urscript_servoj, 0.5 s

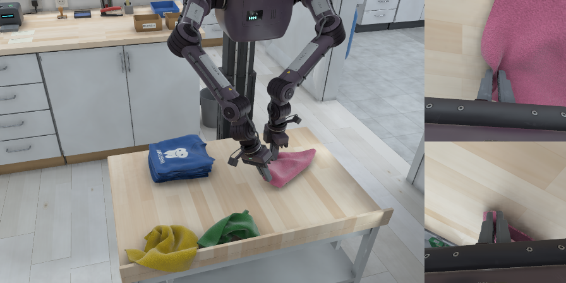R joints 76 30 -116 63 -30 16 14, 604 -137 844, 19 42 -89, -85 -38 -36, 3. L joints 77 -7 -122 60 -58 3 75, 464 -49 818, 0 0 -100, 100 5 0, 8. Torso joints 833. Base. Camera 1559 -629 1713, -79 24 -56, 28 96 2
servoj([1.3324, 0.5161, -2.0321, 1.1009, -0.5253, 0.2725, 0.2441]) # right
rq_move(248) # right
servoj([1.3375, -0.1302, -2.1274, 1.0411, -1.0047, 0.0448, 1.3053]) # left
rq_move(236) # left
set_torso([0.833])
set_base([0.000, 0.000, 0.0000])

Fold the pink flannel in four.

servoj([1.3533, 0.5306, -2.0276, 1.1281, -0.5430, 0.2689, 0.2470]) # right
rq_move(255) # right
servoj([1.3603, -0.1178, -2.1098, 1.0716, -1.0240, 0.0434, 1.3141]) # left
rq_move(239) # left
